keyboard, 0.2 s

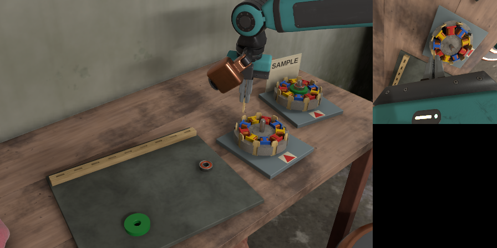R 157 566 937, -1 100 0, 97 1 -25, 3. Camera 710, 0 57 82, 100 0 0

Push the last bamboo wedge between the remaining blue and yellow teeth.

> d45 s3 q7 x3
